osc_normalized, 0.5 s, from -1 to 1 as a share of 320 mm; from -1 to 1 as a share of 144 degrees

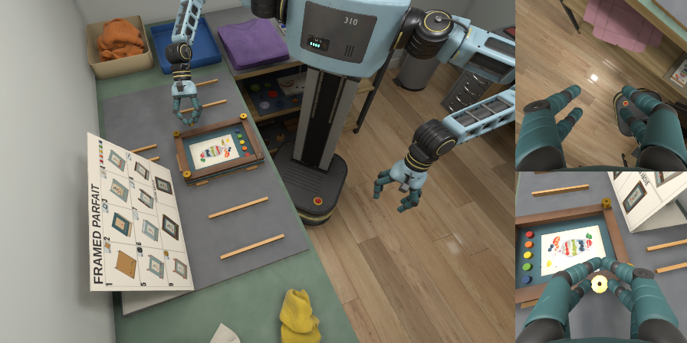R 384 -387 888, 56 36 -75, 55 -84 1, 0, tips 18 -6 130, 19 8 130, -19 16 131, -19 -21 131. L 403 313 905, 24 -4 -97, -17 -99 0, 55, tips 19 35 131, 19 -35 131, -19 -35 131, -19 35 131. Base. Camera 908 134 1636, -49 -24 -84, -43 90 -1

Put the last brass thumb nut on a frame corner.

[-0.010, 0.428, 0.000, 0.001, -0.001, 0.183, 1.00, 0.000, 0.000, 0.000, 0.000, 0.000, 0.000, 0.000, 0.000, 0.000, 0.000, 0.000, 0.000, 0.000, 0.001, -0.001, 0.000, 0.000, 0.000, 0.01, 0.000, 0.000, 0.000, 0.000, 0.000, 0.000, 0.000, 0.000, 0.000, 0.000, 0.000, 0.000, 0.000, 0.000, 0.000]
